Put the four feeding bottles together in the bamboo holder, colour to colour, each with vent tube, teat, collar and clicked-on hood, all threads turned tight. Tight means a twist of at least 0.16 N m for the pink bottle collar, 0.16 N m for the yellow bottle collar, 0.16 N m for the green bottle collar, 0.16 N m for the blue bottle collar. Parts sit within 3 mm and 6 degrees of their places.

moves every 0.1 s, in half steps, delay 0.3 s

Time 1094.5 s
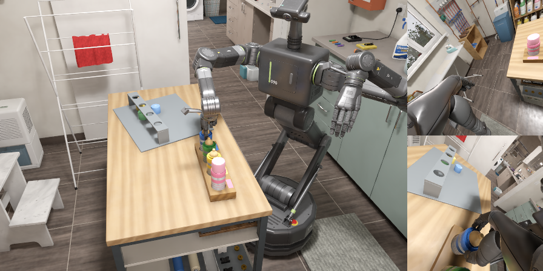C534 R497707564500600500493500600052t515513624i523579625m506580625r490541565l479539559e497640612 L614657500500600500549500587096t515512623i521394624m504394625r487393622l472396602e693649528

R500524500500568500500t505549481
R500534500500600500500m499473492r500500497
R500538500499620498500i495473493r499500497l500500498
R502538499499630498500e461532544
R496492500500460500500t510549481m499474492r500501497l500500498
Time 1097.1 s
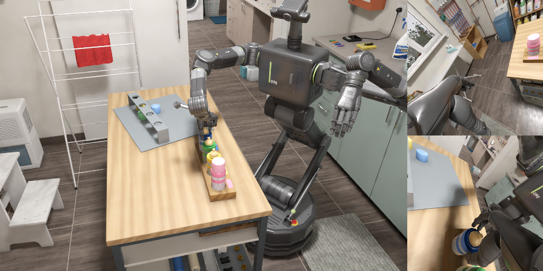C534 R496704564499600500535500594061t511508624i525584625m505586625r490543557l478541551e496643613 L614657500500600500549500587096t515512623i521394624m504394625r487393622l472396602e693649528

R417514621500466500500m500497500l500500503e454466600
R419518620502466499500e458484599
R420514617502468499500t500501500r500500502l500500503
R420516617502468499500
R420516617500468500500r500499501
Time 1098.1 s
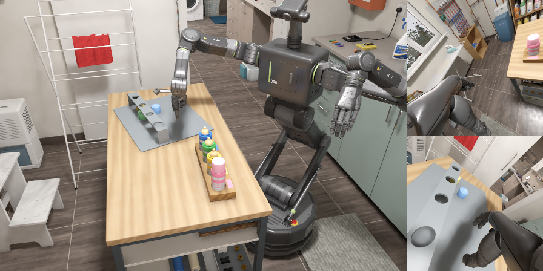C534 R459709616500600499482501598070t515504624i524589625m506590625r490541566l479539559e478632659 L614657500500600500549500587096t515512623i521394624m504394625r487393622l472396602e694649529

R419516615500466500500e517554620
R421516615501468502500e525554612
R423516610501470502500e529550600
R438512587501476502500
R456508559501484502500
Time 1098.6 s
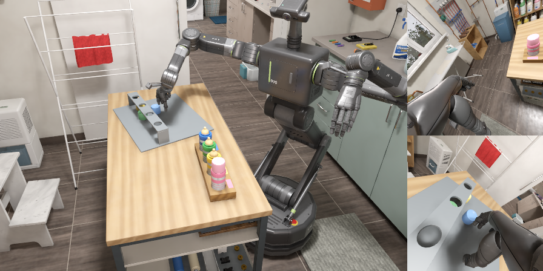C534 R441713642501600500457501590070t515504624i524589625m506590625r490540566l479539560e479640688 L614657501500600500549500587096t515512623i521394624m504394625r487393622l472396602e694649529

R476502532501490504500
R487500516
hold
R498498501500500500500
hold
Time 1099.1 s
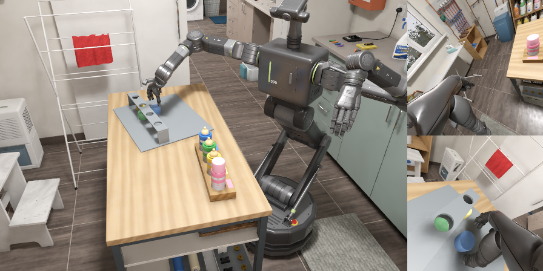C534 R427716662500600500441500581070t515504624i524589625m506590625r490540566l479539560e485648704 L614657501500600500549500587096t515512623i521394624m504394625r487393622l472396602e693649528

hold
hold
hold
R499500498
R500500496
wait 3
R502512499t500501500i500499500
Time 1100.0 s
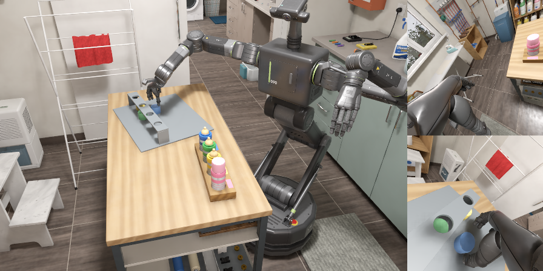C534 R427716662500600500441500580070t515504624i524589625m506590625r490540566l479539560e485648704 L614657501500600500549500587096t515512623i521394624m504394625r487393622l472396602e693649528

R502528499m500499500
R500536500e497512492
R499532498e498512494
R500530500
R500524500
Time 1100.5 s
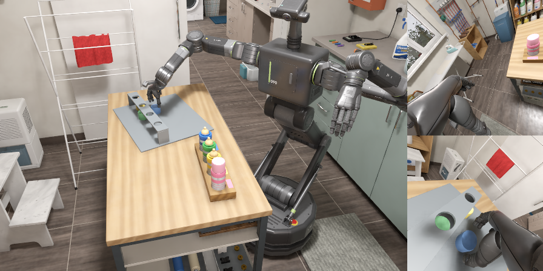C534 R427720662500600500440500580069t515505624i524589625m506589625r490540566l479539560e485648704 L614657501500600500549500587096t515512623i521394624m504394625r487393622l472396602e693649528

R500516500
hold
hold
hold
Rt500505500i500494500m500495500
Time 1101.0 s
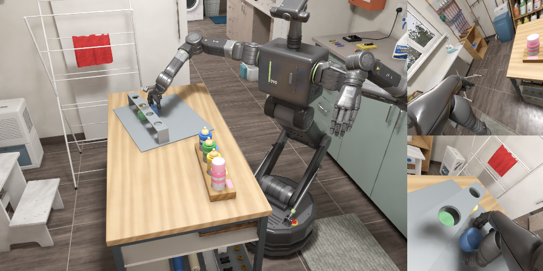C534 R427726662500600500441500580069t515505624i524589625m506589625r490540566l479539560e484650702 L614657501500600500549500587096t515512623i521394624m504394625r487393622l472396602e694649529

hold
Rt500505500i500494500m500495500
Rt500504500i500495500m500495500
Rt500504500i500495500m500495500
Rt500504500i500495500m500495500
Rt500504500i500495500m501495500
Rt500504500i500495500m501495500
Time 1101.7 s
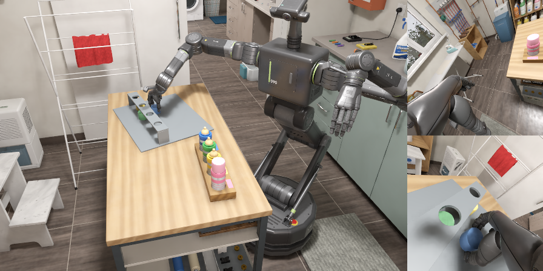C534 R427726662500600500441500580057t515510624i524581625m506583625r490540566l479539560e484650702 L614657501500600500549500587096t515512623i521394624m504394625r487393622l472396602e694649529

Rt500499500i500495500m500495500
Rt500510499m500497499
Rt502530494i498488498m499489497r500500497l500500498
Rt504548484i498480495m499481493
R500482500500498500500t505549481i497477493m499477492r500500497l501500497
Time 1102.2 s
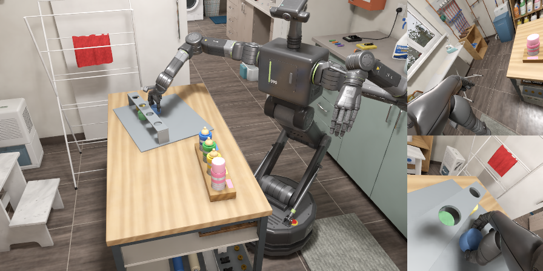C534 R427726662500600500441500580048t515513625i524575625m507576625r490540566l479539560e484650702 L614657501500600500549500587096t515512623i521394624m504394625r487393622l472396602e694649529

R500456500500494500500t506550480i497473492m500474491r500500497l501500497
R508426488500484500500r500500497
R524406468500472500500r500500497l500500498
R545408438500466500500t505550479r500500497l500500498
R563428411500464500500
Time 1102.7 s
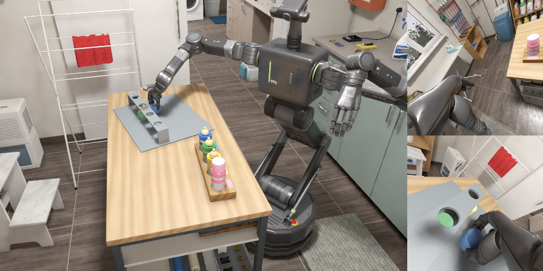C534 R427723662500600500439500579043t515517624i524575626m506576625r490540562l479539557e485650704 L614657501500600500549500587096t515512623i521394624m504394625r487393622l472396602e694649529

R574450394502464499500m498474490r500501497l500501498
R577462386502464499500e479474455
R579468385499466498500e477466443
R580468387499466498500r499501499l500501499
R579468390500466500500
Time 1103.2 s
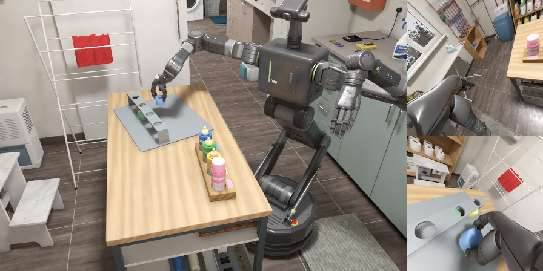C534 R439704646499600500420499560043t515517625i524574626m507576625r491540558l479540553e485647704 L614657501500600500549500587096t515512623i521394624m504394625r487393622l472396602e694649529

R580466387500466500500
R580468387499466498500r500501499l500501499
R580468387499466498500e489462406
R578468388499466498500e495460401
R578466388500466500500e501462399
